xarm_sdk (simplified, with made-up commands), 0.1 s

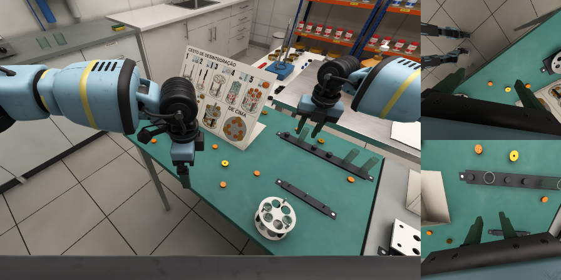R 556 -321 134, -1 0 -100, -38 -92 1, 36. L 411 59 150, 0 -1 -100, 100 -1 0, 110. Base. Head 0 47. Camera 121 0 561, 68 0 -73, 0 -100 0
right.set_servo_cartesian([556.4, -320.6, 133.9, 179.7, 0.4, -22.5])
right.set_gripper_position(280)
left.set_servo_cartesian([410.9, 59.3, 149.9, 179.8, 0.4, 89.4])
left.set_gripper_position(850)
base.move(0.0, 0.0, 0.0)
head.move(0.1, 47.0)

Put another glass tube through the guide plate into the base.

right.set_servo_cartesian([595.3, -345.5, 119.9, 179.5, -0.2, -29.0])
left.set_servo_cartesian([410.8, 59.3, 149.9, 179.8, 0.5, 89.4])
base.move(0.0, 0.1, 0.0)
